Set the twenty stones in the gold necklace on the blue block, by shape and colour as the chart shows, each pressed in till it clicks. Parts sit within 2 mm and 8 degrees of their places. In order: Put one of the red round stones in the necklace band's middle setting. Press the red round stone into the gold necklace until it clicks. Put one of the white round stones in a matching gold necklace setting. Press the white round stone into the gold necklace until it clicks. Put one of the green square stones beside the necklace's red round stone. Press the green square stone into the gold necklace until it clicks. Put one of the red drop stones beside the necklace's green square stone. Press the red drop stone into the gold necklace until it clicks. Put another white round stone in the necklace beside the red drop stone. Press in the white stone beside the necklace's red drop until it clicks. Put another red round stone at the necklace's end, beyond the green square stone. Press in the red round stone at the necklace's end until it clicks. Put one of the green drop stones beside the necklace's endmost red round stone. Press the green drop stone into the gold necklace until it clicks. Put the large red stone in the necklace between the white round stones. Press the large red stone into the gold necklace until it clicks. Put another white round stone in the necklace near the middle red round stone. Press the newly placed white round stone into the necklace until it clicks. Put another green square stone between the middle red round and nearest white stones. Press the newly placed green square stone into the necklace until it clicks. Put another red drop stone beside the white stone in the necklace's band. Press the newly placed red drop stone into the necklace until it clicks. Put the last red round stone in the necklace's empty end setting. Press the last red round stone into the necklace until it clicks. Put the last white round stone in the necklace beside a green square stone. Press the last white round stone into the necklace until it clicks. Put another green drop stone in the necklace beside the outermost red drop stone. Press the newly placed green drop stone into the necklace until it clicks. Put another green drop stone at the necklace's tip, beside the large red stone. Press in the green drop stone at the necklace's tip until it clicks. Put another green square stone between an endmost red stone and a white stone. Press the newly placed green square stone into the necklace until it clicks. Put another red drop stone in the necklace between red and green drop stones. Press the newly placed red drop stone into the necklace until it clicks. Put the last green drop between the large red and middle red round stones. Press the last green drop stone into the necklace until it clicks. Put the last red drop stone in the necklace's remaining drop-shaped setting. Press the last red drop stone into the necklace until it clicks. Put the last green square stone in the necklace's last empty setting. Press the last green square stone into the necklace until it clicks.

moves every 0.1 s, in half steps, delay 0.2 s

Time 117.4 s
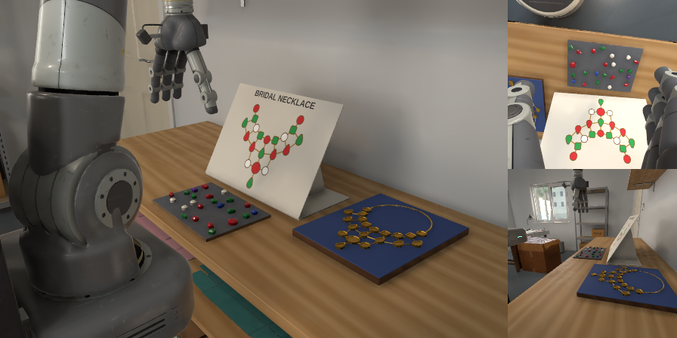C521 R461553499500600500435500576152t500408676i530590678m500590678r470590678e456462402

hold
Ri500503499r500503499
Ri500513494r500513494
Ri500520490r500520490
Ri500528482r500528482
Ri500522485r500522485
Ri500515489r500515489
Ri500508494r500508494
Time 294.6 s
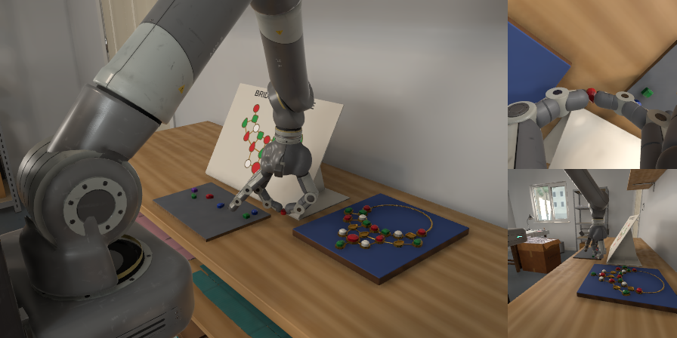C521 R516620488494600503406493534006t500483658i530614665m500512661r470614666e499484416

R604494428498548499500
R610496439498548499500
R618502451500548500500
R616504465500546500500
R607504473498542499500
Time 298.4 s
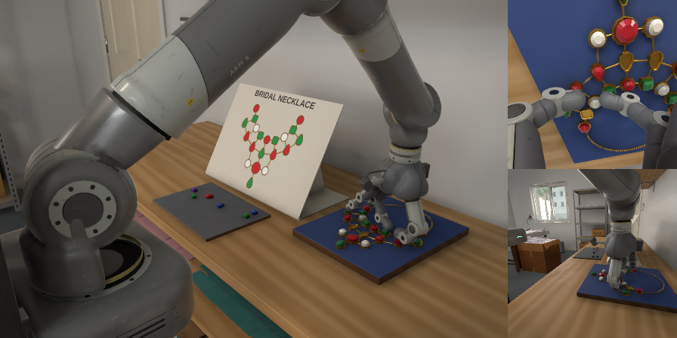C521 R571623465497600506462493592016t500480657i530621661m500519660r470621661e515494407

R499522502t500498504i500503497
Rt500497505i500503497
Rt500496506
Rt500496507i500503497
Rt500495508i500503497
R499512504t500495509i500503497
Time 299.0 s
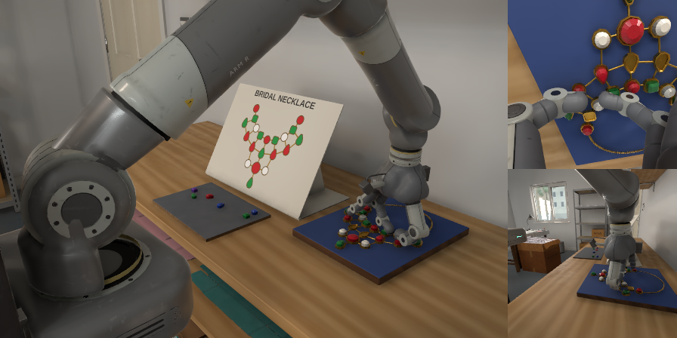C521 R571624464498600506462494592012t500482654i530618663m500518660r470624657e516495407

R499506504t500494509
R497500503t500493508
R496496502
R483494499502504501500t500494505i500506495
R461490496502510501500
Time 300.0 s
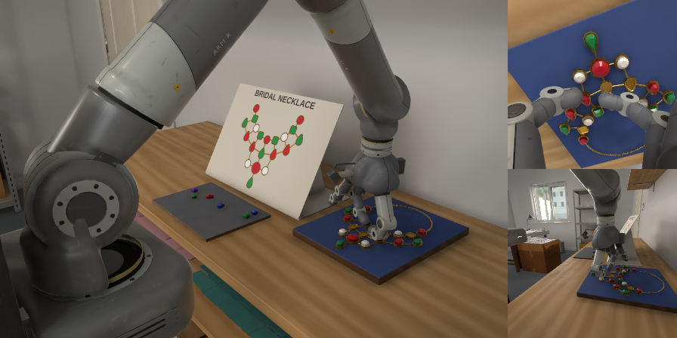C521 R554618464499600507479493597018t500476661i530619662m500518660r470624657e506485406

R372484514500558503500
R380492524499562502500t500501499
R387498530499564502500
R393504543499564502500i500502498
R398508555500562500500
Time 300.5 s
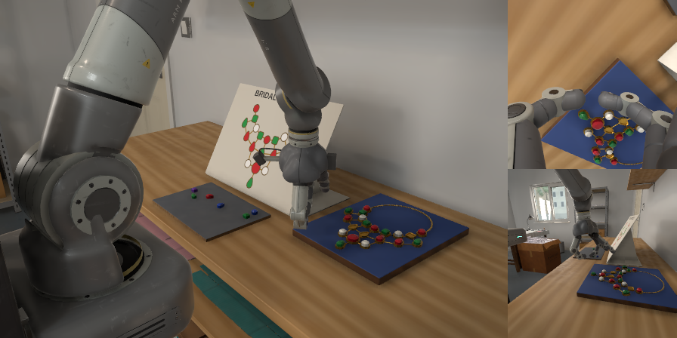C521 R520614468503600507532493595015t500479658i530623659m500518660r470624657e483471409

R400510565500560500500
R403512577500558500500i500503497
R406514585502552501500
R411514592502546501500
R415512596500540500500
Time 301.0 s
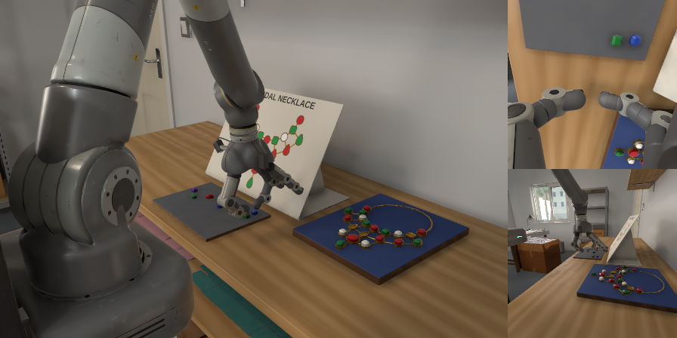C521 R492616486506600504578493562015t500480658i530623659m500518660r470624657e465471422

R418514599500536500500
R421514601500530500500
R423514603502524501500
R429510595503516500500
R437506586503510500500
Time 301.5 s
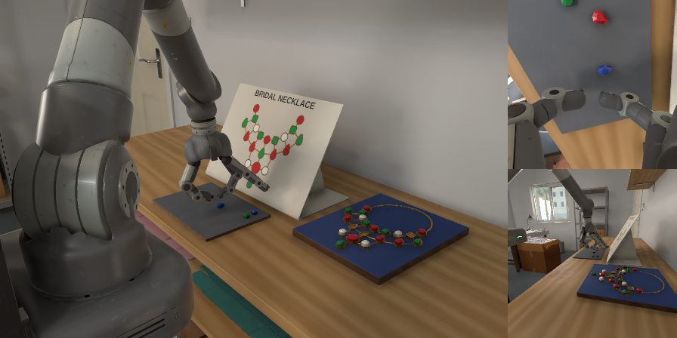C521 R470620513507600501595493531015t500480658i530623659m500518660r470624657e451482440

R450504571503506500500
R467510548
R482510527
R494504510502500501500
hold
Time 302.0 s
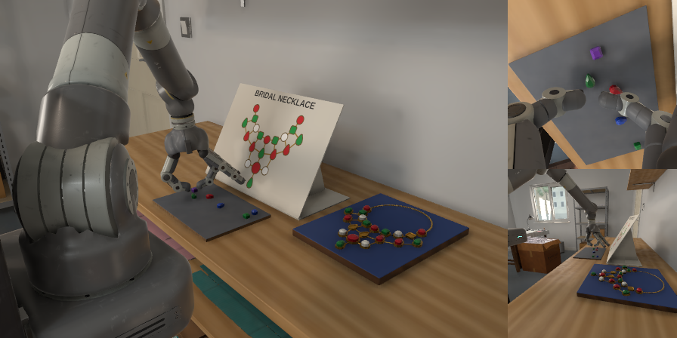C521 R456623532507600501597493523015t500480658i530623659m500518660r470624657e442494451

hold
hold
R500508500
R502518501500498500500
R503522500
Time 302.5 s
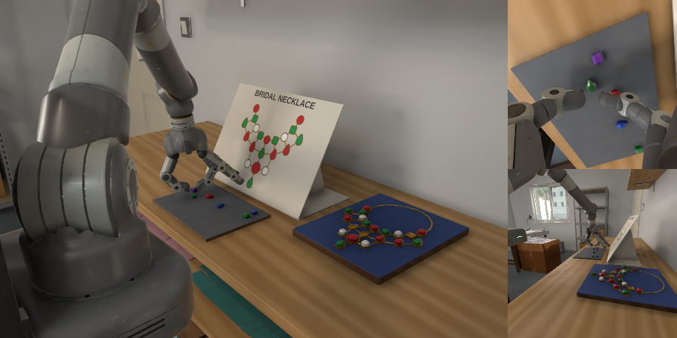C521 R455623532507600502597493523015t500480658i530623659m500518660r470624657e442495452

R501520498
R498514499
R500508500
R500504500
hold
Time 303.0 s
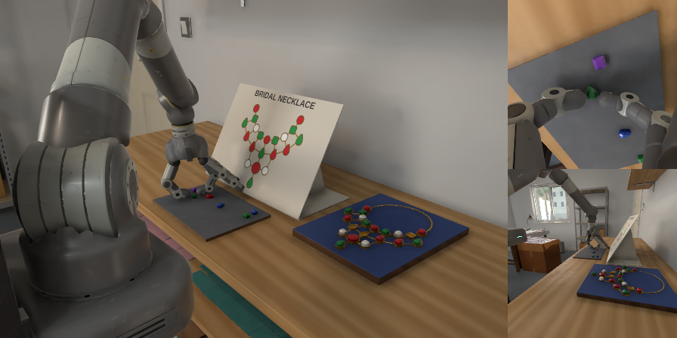C521 R455628532507600501597493524015t500480658i530623659m500518660r470624657e442498454

hold
Rt500504500i500502498m500496500
Rt500505500m500495500
hold
Rt500504500m500495500
Rt500499500m500499500
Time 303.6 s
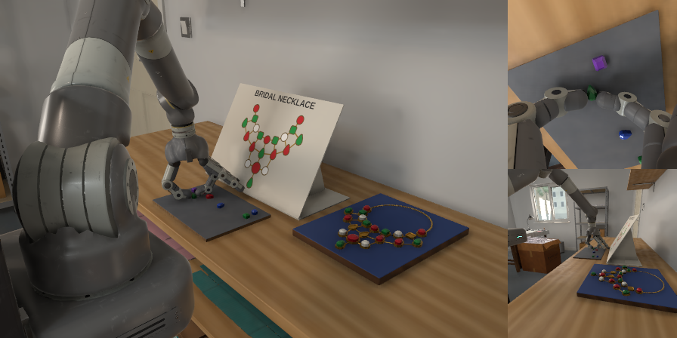C521 R456628532507600502597493524008t500483658i530622660m500514660r470624657e442498454

Rt500500499i500501499m500498499r500498502
Ri500499500r500496503
R500496500t500502499i500499501m500497499r500496504
R500488500i500499500r500496503
R500478500i500501499r500495504
R503472497
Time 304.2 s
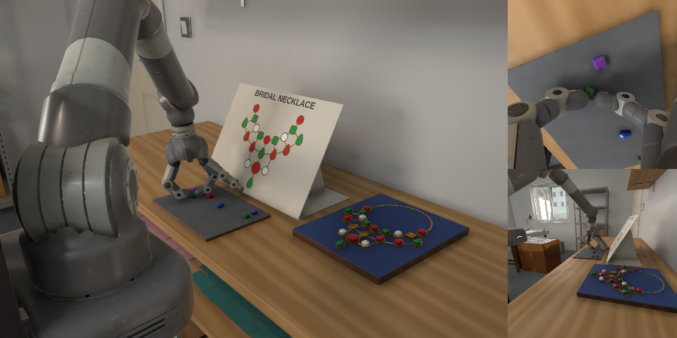C521 R456628532507600501597493524007t500483658i530618663m500513660r470621660e442498454

R509474487500506500500i500496503r500495503
R519480474500514500500
R538488456500526500500
R556494440500538500500
R574498432500548500500
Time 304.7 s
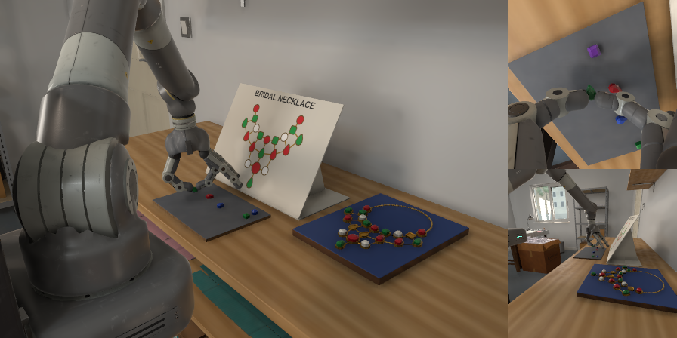C521 R458622529507600502598493519006t500483658i530616664m500513660r470614665e442493450

R589500429498554499500
R598500431497554500500
R600496435499552502500
R600496435500548500500
R599494437498544499500
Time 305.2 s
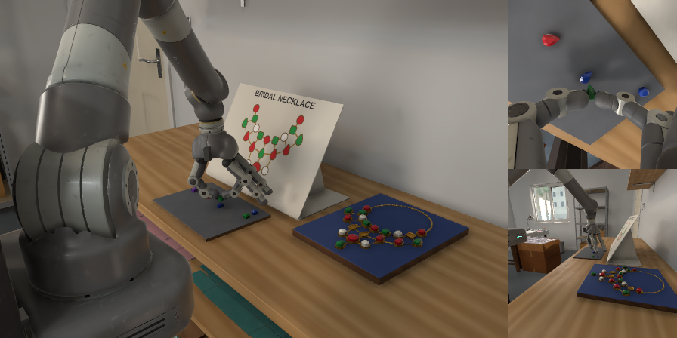C521 R479621512507600498596493474006t500483658i530614665m500513660r470614665e448486444

R598494434498540499500
R598492434500536500500
R598492434500534500500
R600496435498532499500
R602500439498530499500
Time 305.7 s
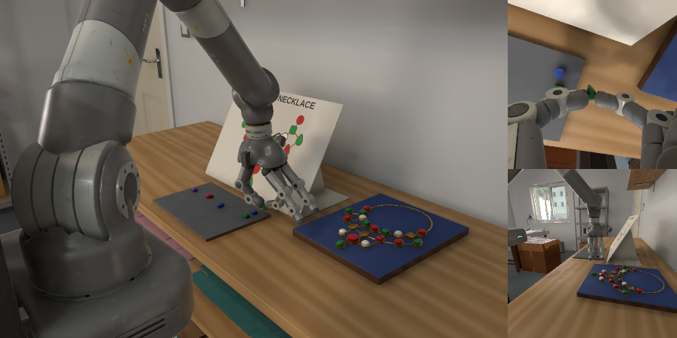C521 R506620494505600496578493437006t500483658i530614665m500513660r470614665e458483440

R605502445498530499500
R608502450498530499500
R607504455500530500500
R602506464501528498500
R591506470501526498500
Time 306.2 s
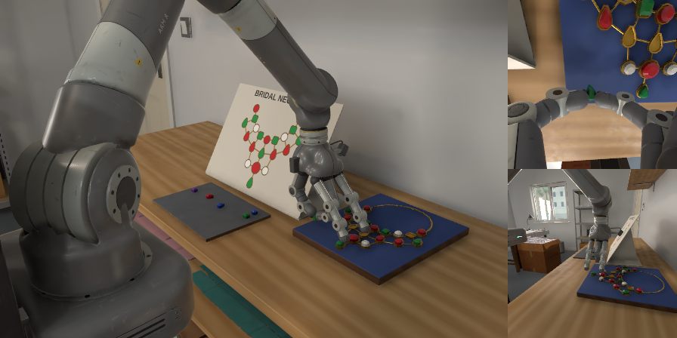C521 R534619477504600494555492417006t500483658i530614665m500513660r470614665e471486439

R567504481500518500500
R544502488500512500500
R524500494
R507500498500502497500
hold
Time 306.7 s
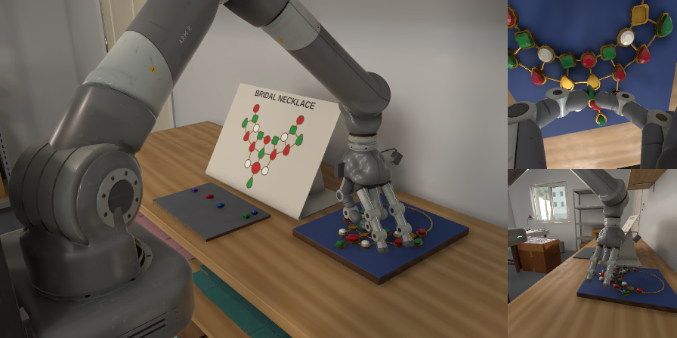C521 R556621470502600493537493407006t500483658i530614665m500513660r470614665e484493440

hold
R498506499500490500500
R498512499502480501500
R498514499502484501500
R498512499
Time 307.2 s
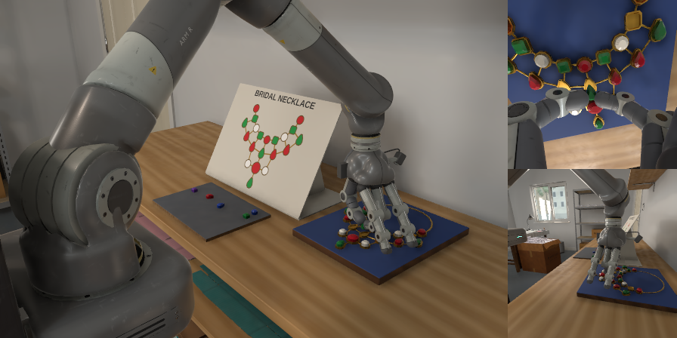C521 R557621470503600493539492408006t500483658i530614665m500513660r470614665e484493440

R500512500
R500508500
R501504498
hold
hold
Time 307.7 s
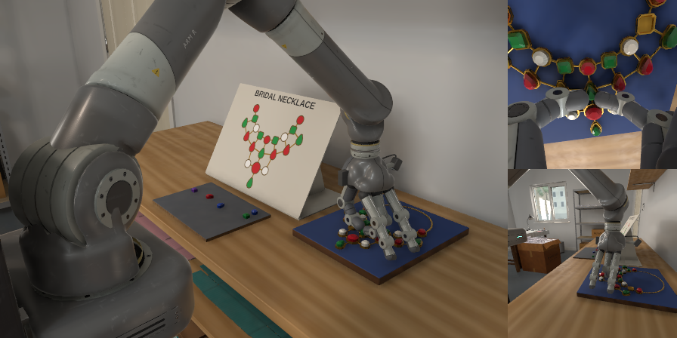C521 R557625470503600494545493411006t500483658i530614665m500513660r470614665e485494440

Rt500501500
R500502500m500499500
R500500500t500499500m500501500
R500498500t500498500m500503500
R500492500t500496500m500504500
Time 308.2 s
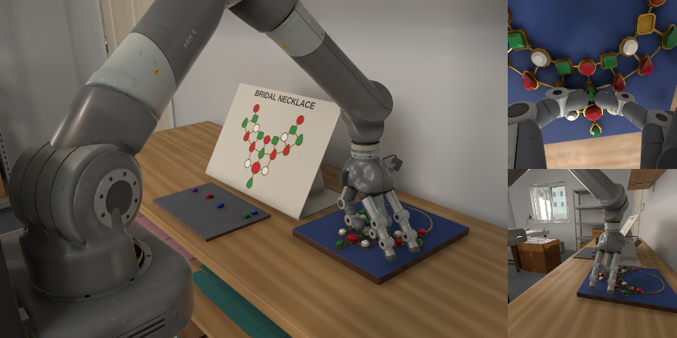C521 R557625470503600494545493411006t500483658i530614665m500513660r470614665e486494440

R501488496i500503498m500505500r500503498
R508488488i500506495r500507495
R511492481i500508494r500508494
R511496481i500507494r500507495
R508502488r500505496
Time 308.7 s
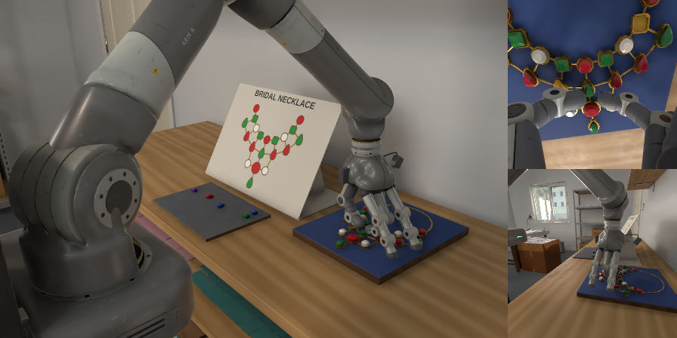C521 R557623469503600494545493411015t500480658i530617664m500517660r470616663e485493439

R504512495
R500520500i500502499
R500522500t500500501r500501499
R500524500
R501522498
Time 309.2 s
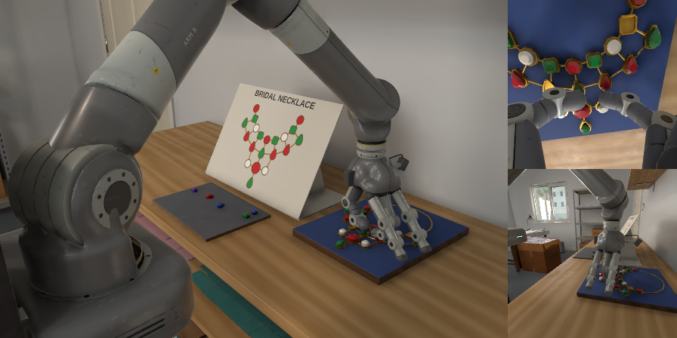C521 R559623466503600495545494411015t500481656i530624657m500518660r470624658e487493438

Rt500497505
Rt500496506i500501499
Rt500495507
R502518494
R502512494t500494508
R502506494t500493509i500502498
R503500497t500493508
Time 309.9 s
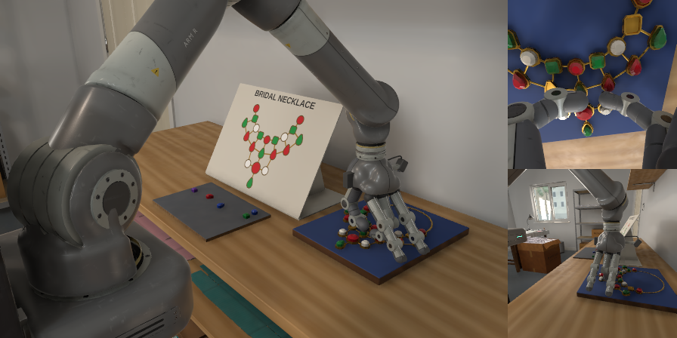C521 R558624467503600496545495411013t500482654i530623659m500518660r470624657e487493438

R497494500
R482492509497502500500
R463490519497504500500
R438492529498504499500t500499500
R419498539498506499500t500502497i500503497
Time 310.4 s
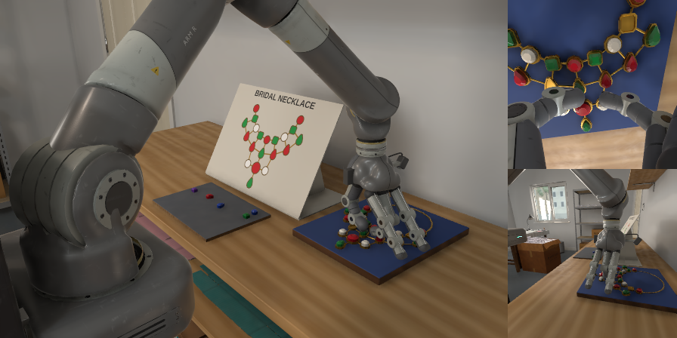C521 R557622467503600495545494411018t500477662i530623659m500518660r470624657e486492438

R403498552500506500500t500504496
R397494559500506500500t500503496
R394494562500506500500t500502497
R393496567499506502500
R396496572499504502500
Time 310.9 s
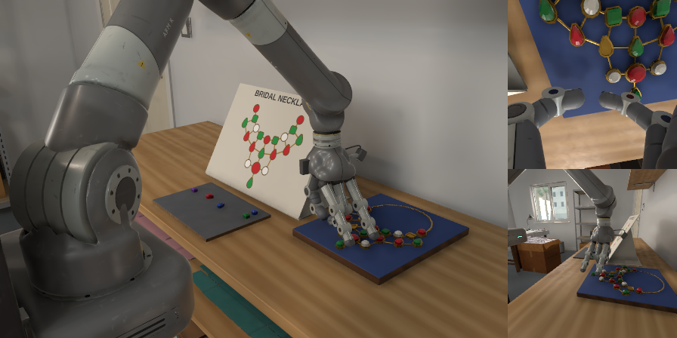C521 R535620479503600494540493409017t500478660i530622659m500518660r470624657e470487441

R401498573500504500500
R402500574500506500500
R401502576500506500500
R403504577502506501500
R403506577502504501500
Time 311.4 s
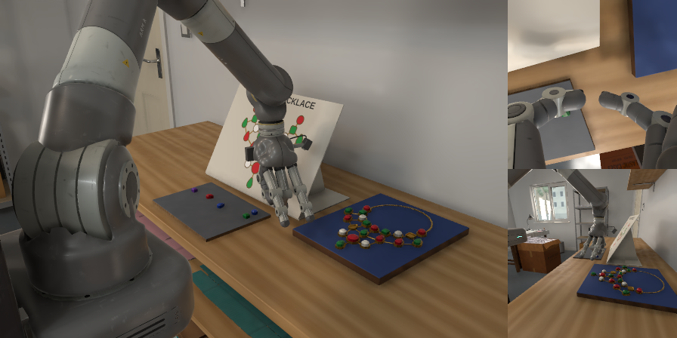C521 R506620498503600493535493406016t500480658i530622659m500518660r470624657e453489446

R403506577500504500500
R405506577500506500500
R412504569
R425502560502502501500
R443506546502502501500
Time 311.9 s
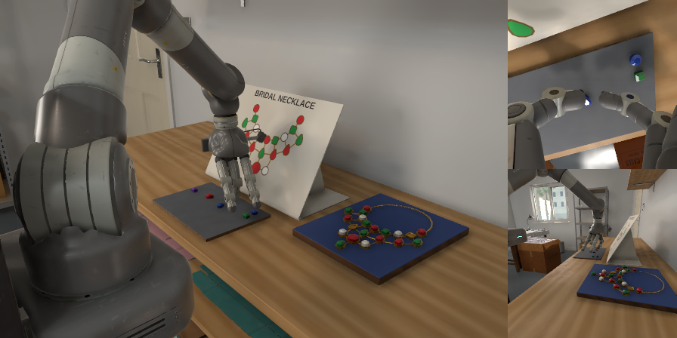C521 R482621518503600493530492405016t500480658i530622659m500518660r470624657e439497453

R461510533
R480508517
hold
hold
hold
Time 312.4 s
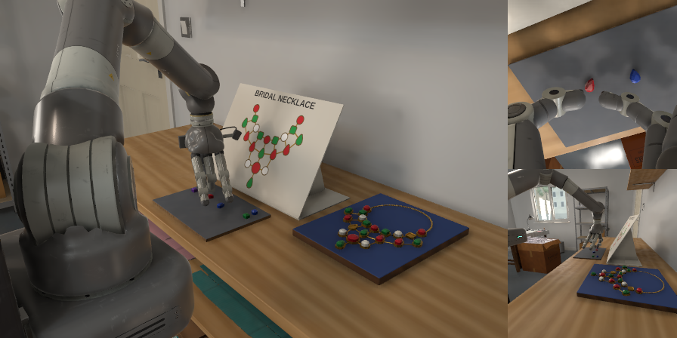C521 R465623531503600493528492404016t500480658i530622659m500518660r470624657e433504457

R502510501502504501500
R502518501500506500500
R503522500500504500500
R500518500
R501514498
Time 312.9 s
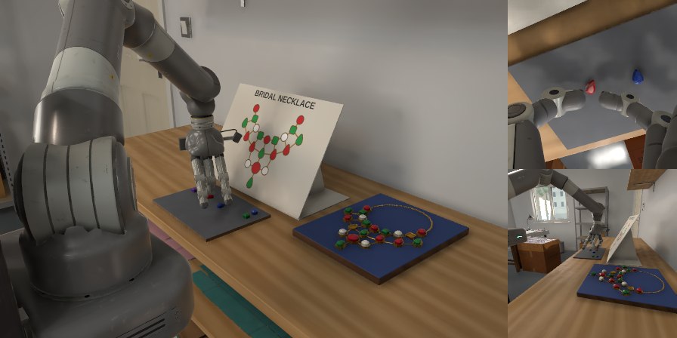C521 R466625531502600493526493404016t500480658i530622659m500518660r470624657e433505457

R500510500
hold
hold
hold
hold
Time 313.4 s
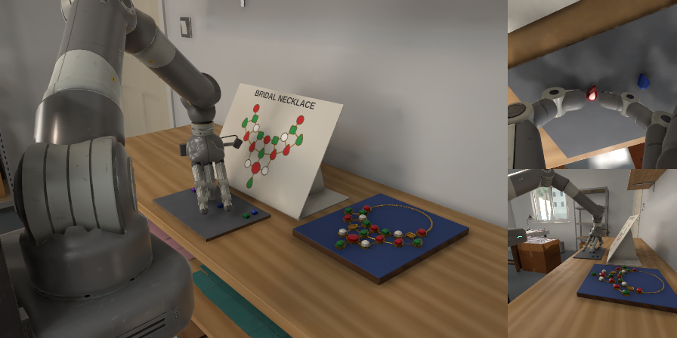C521 R465628531502600493525493403016t500480658i530622659m500518660r470624657e433507458

Rt500504500i500502498m500495500
hold
Rt500504500m500495500
Rt500504500i500503497m500495500
Rt500504500m500495500
Rt500499500m500498499
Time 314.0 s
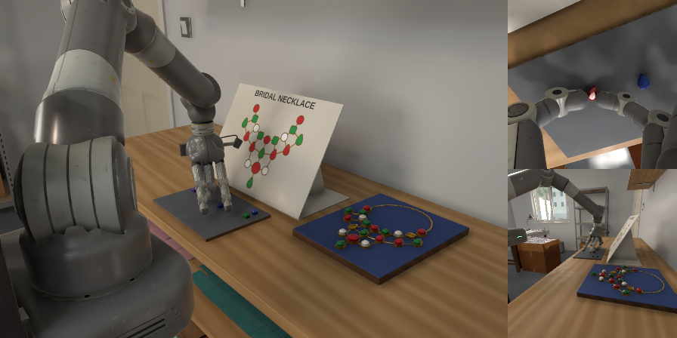C521 R466628531502600494525493403008t500483658i530621660m500514660r470624657e433506458

Rt500500499i500501499m500498498r500496504
R501498498i500499500r500494505
R500490500t500502499m500496499r500493506
R500478500i500500499m500497499r500496503
R503472497i500502498r500496503
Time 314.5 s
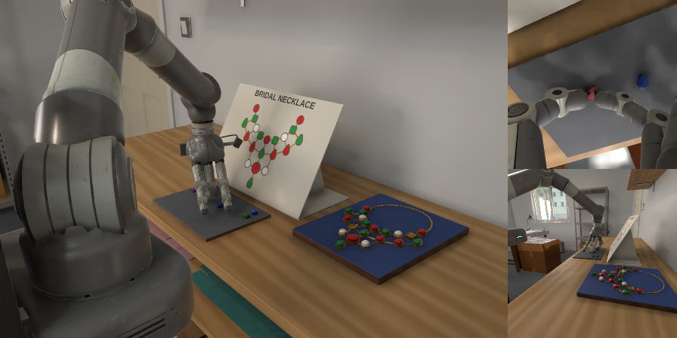C521 R466628531502600493525493403006t500483658i530618663m500512660r470620661e433506458

R516474487500498500500
R534478479500494500500
R558488460499490502500r500498502
R575494443499486502500
R589492429500482500500
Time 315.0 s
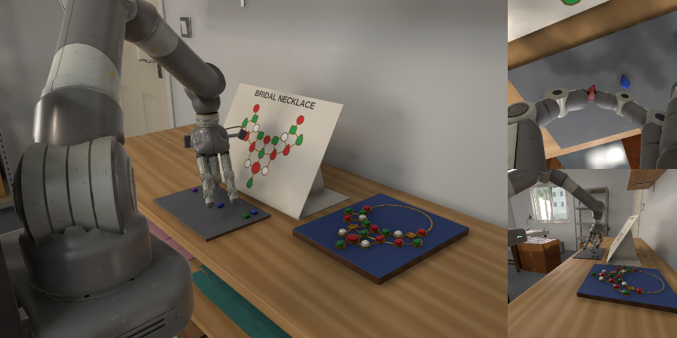C521 R471621528502600494528494404006t500483658i530614666m500512661r470616664e435501455

R594486420500478500500i500505496r500501499
R598486416498476499500r500503498
R600490414498476499500
R600492417500478500500r500500499
R601494418500478500500r500500499
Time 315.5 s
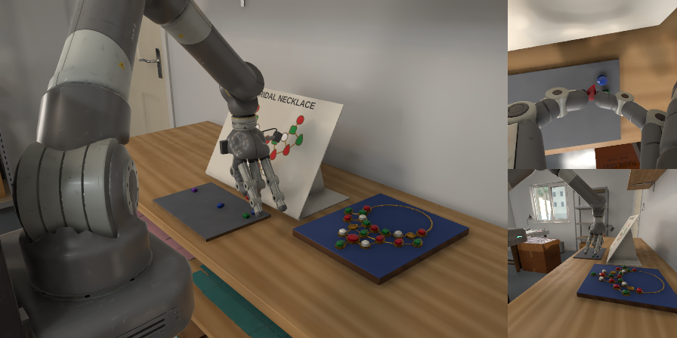C521 R496619507503600494547493412006t500483658i530615666m500512661r470616664e447491448

R603500425498478499500r500499500
R604504434497478500500r500498501
R609506443498478499500
R611506450500480500500
R606508462500480500500
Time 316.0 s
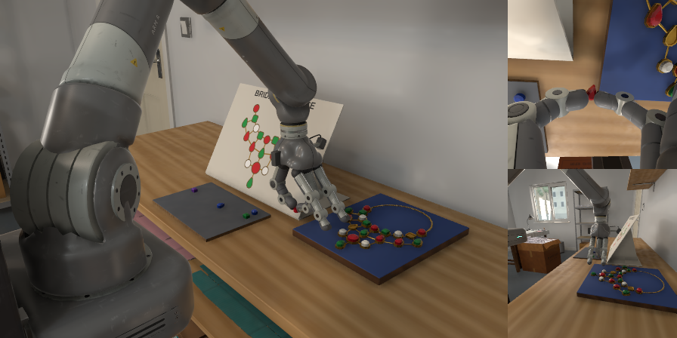C521 R525619487504600495565493424006t500483658i530615665m500512661r470615664e464485441

R600508475500482500500
R576506488500486500500
R552504494501490498500
R525502498500494497500
hold
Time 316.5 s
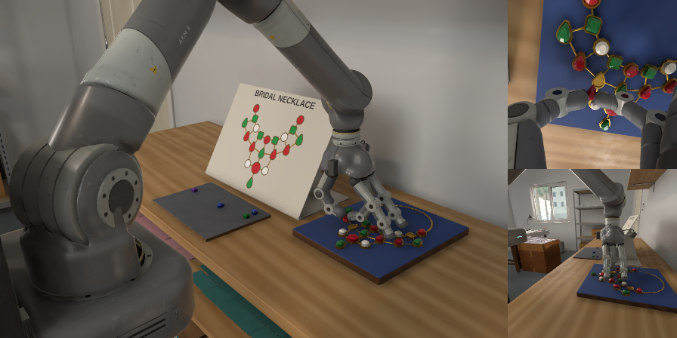C521 R550621479504600495577494436006t500483658i530615665m500512661r470614665e482491439

hold
R500498500
hold
hold
R500506500
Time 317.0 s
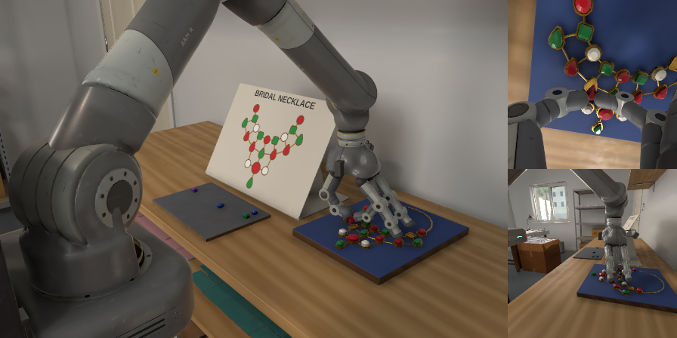C521 R552621479505600495578493437006t500483658i530615665m500512661r470614665e483492439

R501514498
R501516498
R501512498503500500500
R501508498
R500508500
hold
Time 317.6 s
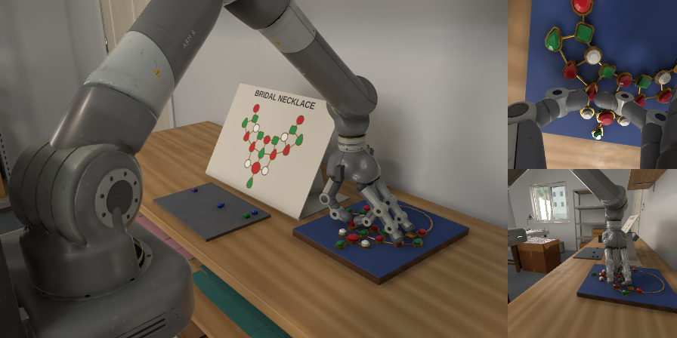C521 R553624479505600496578493437006t500483658i530615665m500512661r470614665e484493440

hold
hold
R500502500t500501499i500502499m500498499
Rt500500501i500501500m500499500
Rt500498500m500502500
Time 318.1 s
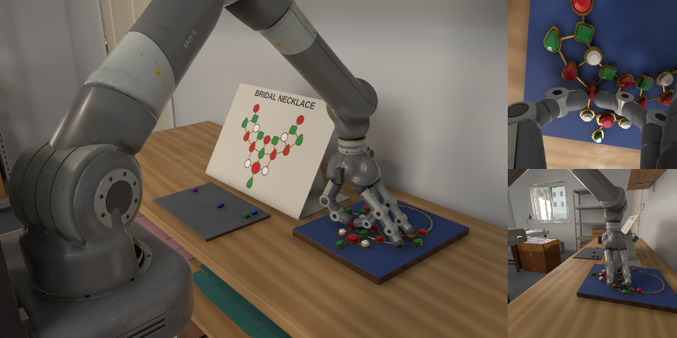C521 R553625479505600496578493437006t500483658i530615665m500512660r470614665e485493440

R501500498t500497500m500503500
R501494498t500495500m500505500
R504486498t500497500i500503498m500505500r500503498
R512486492t500499500i500506495r500507495
R520490486i500506495r500508494
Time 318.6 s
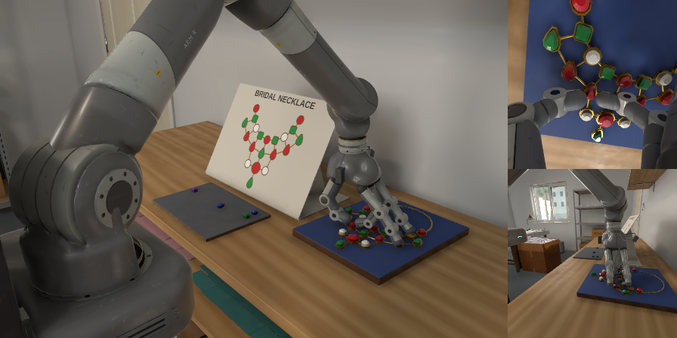C521 R553624479505600496578493437013t500480658i530615665m500516660r470614665e485493440

R519498487i500507494r500507495
R512504492r500505496
R505512497i500504497
R500518500
R500522500r500503498
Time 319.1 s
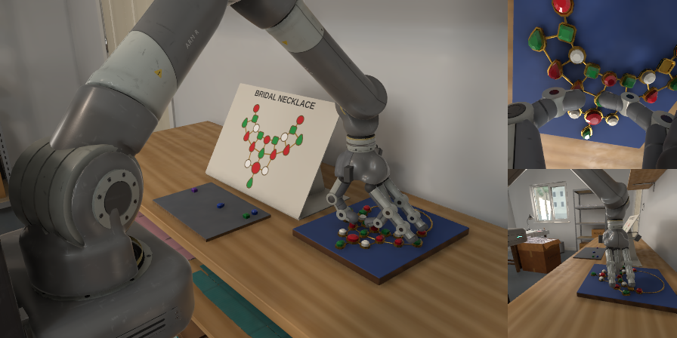C521 R557623476505600496578494437016t500480658i530623658m500518661r470624658e486493438

R501524498
R501524498r500503497
Rt500497505r500501499
hold
Rt500496507
R505518497t500495507
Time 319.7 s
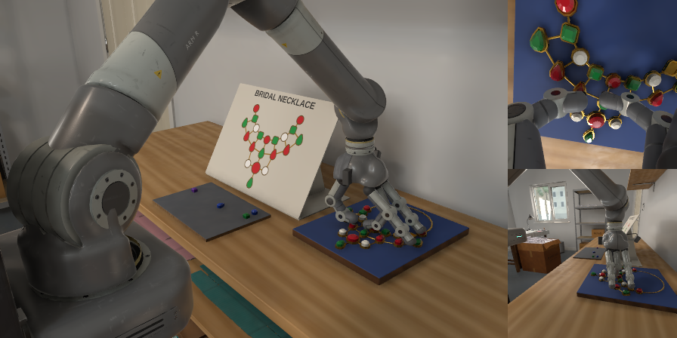C521 R556624477505600498578495438013t500482654i530623658m500518660r470625657e487493438

R505514497t500495508m500499500
R505508497t500494508
R503500497t500494508
R498494499
R482492506497502500500t500495505
R461490512497506500500t500496503
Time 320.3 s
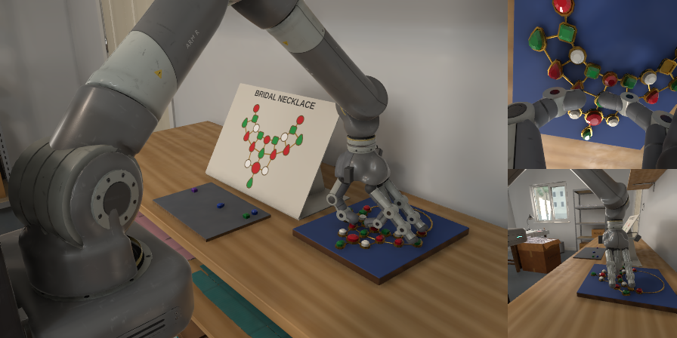C521 R557623476505600497578494437015t500480659i530623658m500518660r470625657e487493438

R435490518498508499500t500498501
R412492523498510499500t500502497
R399492529498512499500t500504495
R392494534500514500500
R392498537500512500500
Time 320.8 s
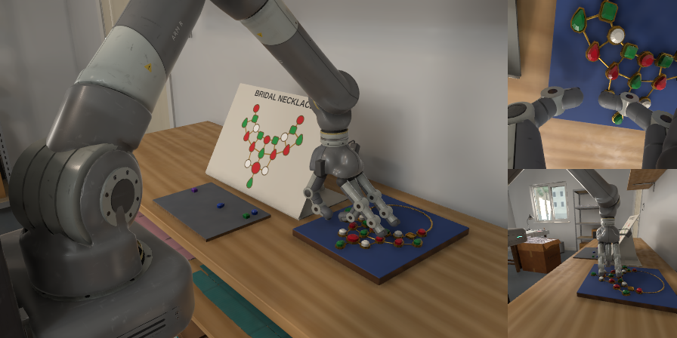C521 R540620480505600496573493432018t500477662i530623658m500518660r470625657e477488439

R399502538499510502500i500502498
R396506545499510502500
R393508548500508500500
R397506546500508500500
R412504541499508502500
